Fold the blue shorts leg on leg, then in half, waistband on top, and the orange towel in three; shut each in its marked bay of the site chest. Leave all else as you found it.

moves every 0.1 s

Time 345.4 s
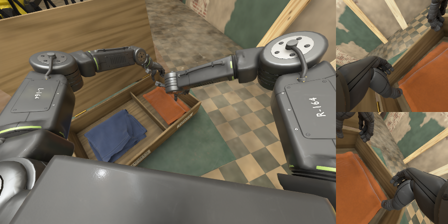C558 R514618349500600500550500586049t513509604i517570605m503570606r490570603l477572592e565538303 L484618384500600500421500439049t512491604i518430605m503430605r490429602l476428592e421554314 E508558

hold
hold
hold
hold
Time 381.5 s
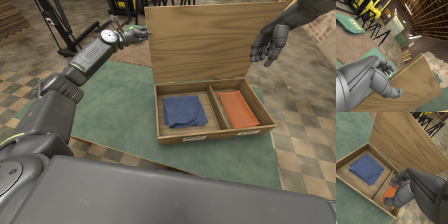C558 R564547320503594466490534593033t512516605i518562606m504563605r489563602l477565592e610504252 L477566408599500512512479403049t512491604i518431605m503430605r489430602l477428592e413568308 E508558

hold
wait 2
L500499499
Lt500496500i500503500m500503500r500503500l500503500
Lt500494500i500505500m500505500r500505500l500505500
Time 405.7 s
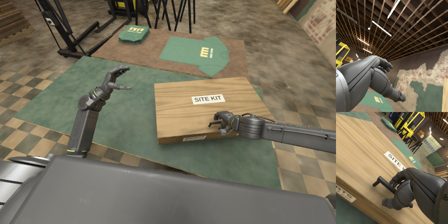C558 R564631313500600504488496599046t512510604i517569605m504568605r490568602l476570592e625555253 L456582342599500512509564424071t513502605i518419605m503420606r489419602l477418589e411617249 E508558

Rl501504500
Rl501502500
Rl500502500
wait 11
R499500500
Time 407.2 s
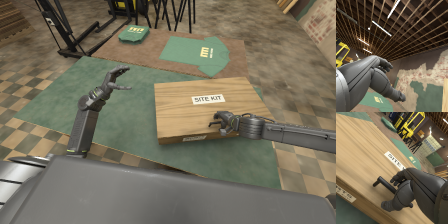C558 R564631313500600504488496599052t512507604i517572605m503572605r490572602l477574592e625555253 L456582342599500512509564424071t513502605i518419605m503420606r489419602l477418589e411617249 E508558

hold
hold
R499499500
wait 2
R500494499t500498500i500502500m500502500r500502500l500502500
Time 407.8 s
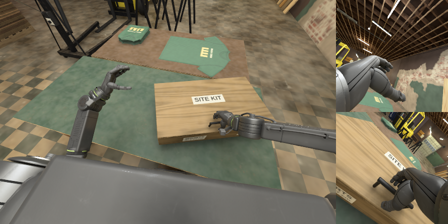C558 R563631314500600503488497599052t512507604i517572605m503572605r490572602l477574592e625555253 L456582342599500512509564424071t513502605i518419605m503420606r489419602l477418589e411617249 E508558

R499487499t500492500i500508500m500508500r500507500l500507498
R499478500t500487500i500513500m500513500r500511500l500510496
R499471501t500485499i500512500m500516500r500512500l499512494
R501468503499500500500i500509499m500511500e503485495
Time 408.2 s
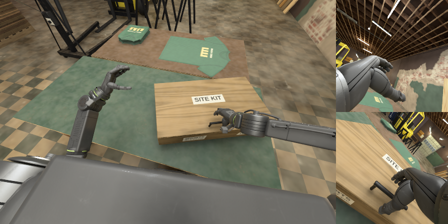C558 R563625314500600504488496599077t512495604i518585605m503584605r490583602l477583588e625553252 L456582342599500512509564424071t513502605i518419605m503420606r489419602l477418589e411617249 E508558

R502467504498500500500i500505499r500506500e502483495
R504468505497500500500r500504500e501483496 Le501499500
R506468506496500500500
R510469506496500499500
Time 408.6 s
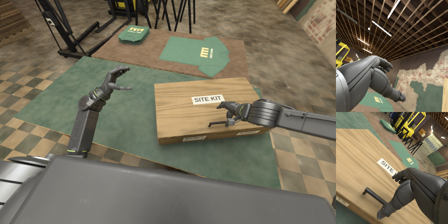C558 R565615316500600500488500599081t512489603i518588604m503590605r490590602l477585587e626548250 L457582342599500512509564424071t513502605i518419605m503420606r489419602l477418589e411617249 E508558

R512469507496500499500
R514470508496500499500
R516471509496500500500
R515476508497500500500
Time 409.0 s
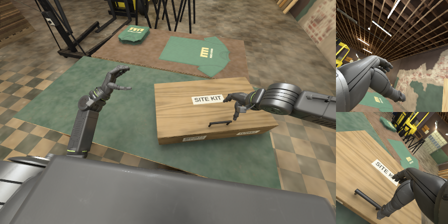C558 R569604319501600495488505599081t512489603i518588604m503590605r490590602l477586587e627544247 L456582342599500512509564424071t513502605i518419605m503420606r489419602l477418589e411617249 E508558

R512481506498500500500
R507489503
hold
hold
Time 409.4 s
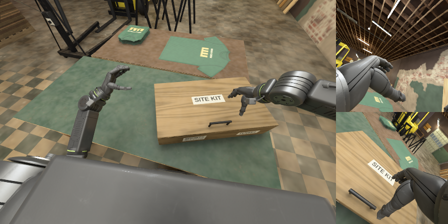C558 R573599321500600493488507599081t512489603i518588604m503590605r490590602l477586587e627543246 L456582342599500512509564424071t513502605i518419605m503420606r489419602l477418589e411617249 E508558

R500499499
hold
hold
Rl500502499
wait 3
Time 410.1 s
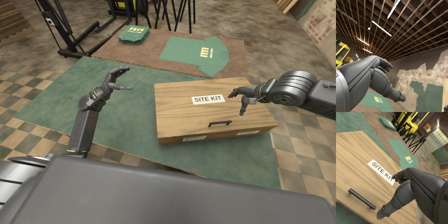C558 R573599321501600493488507599081t512489603i518588604m503590605r490590602l477588586e627543245 L456582342599500512509564424071t513502605i518419605m503420606r489419602l477418589e411617249 E508558

hold
hold
hold
hold
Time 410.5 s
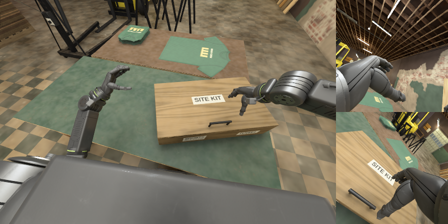C558 R573599321500600493488507599081t512489603i518588604m503590605r490590602l477588586e627543245 L456582342599500512509564424071t513502605i518419605m503420606r489419602l477418589e411617249 E508558

hold
hold
hold
hold
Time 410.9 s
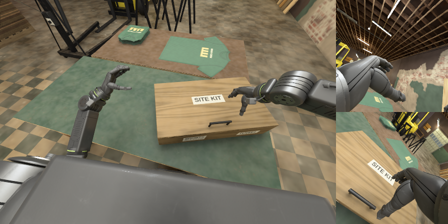C558 R573599321501600493488507599081t512489603i518588604m503590605r490590602l477588586e627543245 L456582342599500512509564424071t513502605i518419605m503420606r489419602l477418589e411617249 E508558

done
